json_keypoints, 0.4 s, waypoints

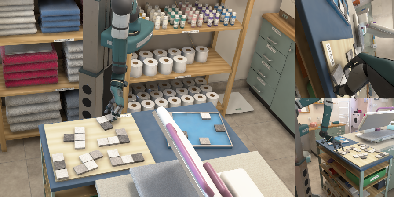R 181 -377 891, -31 -45 -84, 83 -56 0, 37, tips 15 11 124, 15 83 125, 6 44 73. Base. Camera 908 -1768 2099, -30 77 -57, 90 42 10
{"arm": {"points": [217.9, -323.3, 991.9, 157.6, -361.0, 891.1, 204.6, -393.1, 891.0], "thumb": [15.3, 11.3, 124.4], "index": [15.2, 82.9, 125.3], "middle": [6.3, 43.5, 73.2]}, "base": [0.0, 0.0, 0.000]}

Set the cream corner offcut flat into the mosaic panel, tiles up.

{"arm": {"points": [216.8, -342.4, 1010.2, 160.3, -364.5, 902.8, 204.2, -401.7, 902.8], "thumb": [15.5, 10.8, 124.4], "index": [15.3, 83.3, 125.3], "middle": [6.3, 43.5, 74.2]}, "base": [0.1, 0.0, 0.000]}
